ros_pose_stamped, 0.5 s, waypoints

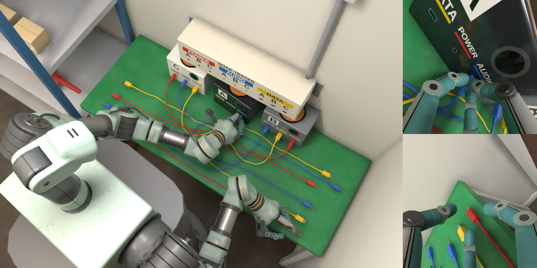R 363 -384 45, 9 -81 -58, -6 57 -82, 44, tips 0 -30 147, 26 15 147, -26 15 147. L 577 -17 56, 85 4 -52, 52 2 85, 2, tips 0 3 144, 12 -3 147, -11 -4 147. Base. Camera 60 -323 1372, 27 26 -93, 63 -77 -3
right_pose: {position: {x: 0.3634, y: -0.3844, z: 0.0445}, orientation: {x: -0.047, y: 0.886, z: -0.460, w: 0.026}}
right_gripper: {position: 0.0444}
right_thumb: {thumb_x: 0.0000, thumb_y: -0.0301, thumb_z: 0.1468}
right_index: {index_x: 0.0265, index_y: 0.0153, index_z: 0.1466}
right_middle: {middle_x: -0.0260, middle_y: 0.0147, middle_z: 0.1468}
left_pose: {position: {x: 0.5775, y: -0.0170, z: 0.0556}, orientation: {x: 0.604, y: 0.628, z: 0.355, w: 0.337}}
left_gripper: {position: 0.0022}
left_thumb: {thumb_x: 0.0000, thumb_y: 0.0034, thumb_z: 0.1440}
left_index: {index_x: 0.0116, index_y: -0.0033, index_z: 0.1469}
left_middle: {middle_x: -0.0108, middle_y: -0.0045, middle_z: 0.1472}
base: {forward: 0.0000, left: 0.0000, turn_left: 0.000}

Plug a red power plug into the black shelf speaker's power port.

right_pose: {position: {x: 0.3790, y: -0.4029, z: 0.0233}, orientation: {x: -0.039, y: 0.887, z: -0.460, w: 0.020}}
right_gripper: {position: 0.0277}
right_thumb: {thumb_x: 0.0000, thumb_y: -0.0223, thumb_z: 0.1469}
right_index: {index_x: 0.0202, index_y: 0.0119, index_z: 0.1465}
right_middle: {middle_x: -0.0188, middle_y: 0.0102, middle_z: 0.1467}
left_pose: {position: {x: 0.5826, y: -0.0162, z: 0.0570}, orientation: {x: 0.603, y: 0.627, z: 0.358, w: 0.339}}
left_gripper: {position: 0.0169}
left_thumb: {thumb_x: -0.0010, thumb_y: -0.0091, thumb_z: 0.1362}
left_index: {index_x: -0.0181, index_y: 0.0090, index_z: 0.1262}
left_middle: {middle_x: 0.0170, middle_y: 0.0100, middle_z: 0.1272}
base: {forward: 0.0002, left: 0.0000, turn_left: 0.000}
